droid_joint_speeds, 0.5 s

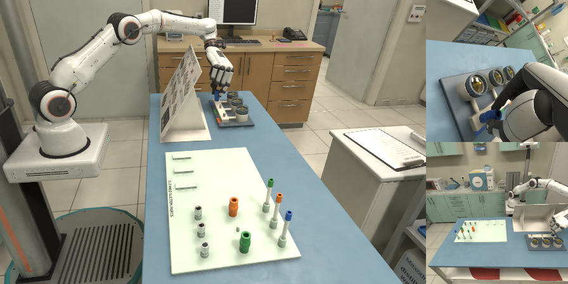R joints -35 49 52 -79 119 50, 670 257 75, -21 -17 -96, 52 -85 4, 5, tips 20 48 176, 23 84 178, 10 64 89, -14 61 79, -31 60 72. Torso joints 450. Base. Camera 440 -939 541, 15 84 -52, 99 -16 4

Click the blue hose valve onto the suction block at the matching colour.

[0.00, -0.01, -0.03, -0.03, 0.04, -0.05, 1.00, -0.006, -0.026, 0.006, -0.005, 0.024, 0.008, 0.000, 0.000, 0.000, 0.000, 0.000, 0.000, 0.000, 0.000, 0.000, 0.001, 0.000, 0.000, 0.000]
